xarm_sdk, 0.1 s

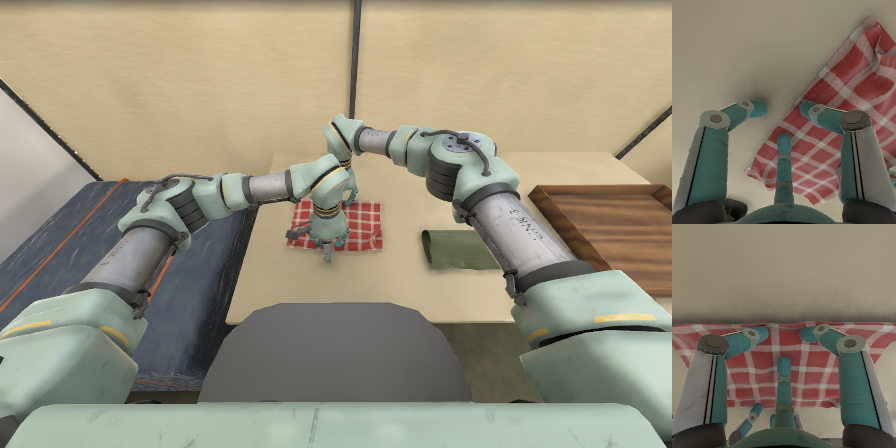R 608 -11 16, -1 0 -100, -55 -84 0, 42, tips 0 -29 147, 25 15 146, -25 15 146. L 445 20 17, 0 0 -100, 50 87 0, 44, tips 0 29 147, 26 -15 146, -26 -15 146. Base. Head 0 50. Camera 102 0 529, 64 0 -77, 0 -100 0
right.set_servo_cartesian([607.6, -10.9, 15.9, 179.9, 0.4, -33.2])
right.set_gripper_position(249)
right.move_thumb(0.0, -29.3, 146.8)
right.move_index(24.6, 14.9, 146.4)
right.move_middle(-24.6, 14.5, 146.3)
left.set_servo_cartesian([445.3, 20.3, 16.6, 180.0, -0.2, 150.3])
left.set_gripper_position(261)
left.move_thumb(0.0, 29.5, 146.8)
left.move_index(26.2, -14.7, 146.1)
left.move_middle(-26.2, -14.8, 146.4)
base.move(0.0, 0.0, 0.0)
head.move(-0.1, 49.9)

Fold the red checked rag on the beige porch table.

right.set_servo_cartesian([608.2, -11.4, 18.4, 179.9, 0.4, -33.2])
right.set_gripper_position(273)
right.move_thumb(0.0, -30.5, 147.4)
right.move_index(28.4, 14.9, 147.3)
right.move_middle(-25.5, 14.5, 146.3)
left.set_servo_cartesian([444.3, 20.5, 19.2, 180.1, -0.5, 150.2])
left.set_gripper_position(266)
left.move_thumb(0.0, 30.4, 146.9)
left.move_index(26.3, -14.6, 146.1)
left.move_middle(-26.0, -15.2, 146.6)
base.move(0.0, -0.1, 0.0)
